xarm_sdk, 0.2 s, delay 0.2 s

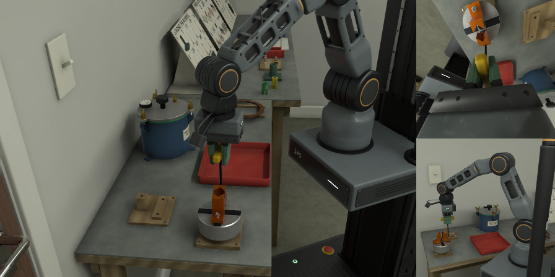R 489 110 194, 0 0 -100, 81 -59 0, 15. Base. Camera 783 845 679, -30 -82 -48, -93 36 -4
arm.set_servo_cartesian([489.0, 109.5, 194.2, 179.9, 0.3, 54.1])
arm.set_gripper_position(138)
base.move(0.0, 0.0, 0.0)

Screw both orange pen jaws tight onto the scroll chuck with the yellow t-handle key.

arm.set_servo_cartesian([489.4, 109.8, 200.2, 179.8, 0.0, 40.0])
arm.set_gripper_position(4)
